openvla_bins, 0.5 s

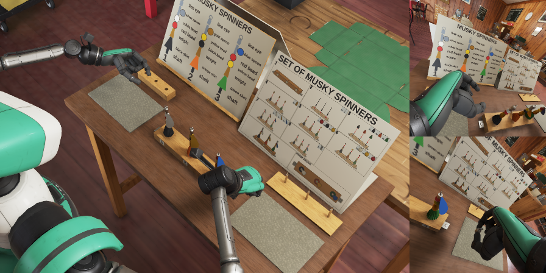R 103 150 1220, 2 59 81, 79 -50 34, 1, tips 18 35 106, 19 57 107, 6 45 63, -11 43 56, -22 42 51. L -194 -186 1397, 67 74 8, -63 62 -47, 17, tips 15 -24 124, 15 -70 125, 6 -43 74, -10 -40 66, -21 -39 60. Base. Camera 1181, 1 -60 -80

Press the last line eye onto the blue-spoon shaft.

92 58 144 129 121 109 0 128 128 128 128 128 128 128 128 128 128 128 128 128 128 128 128 128 128 128 128 128 45 128 128 128 128 128 128 128 128 128 128 128 128 128 128 128 128 128 128
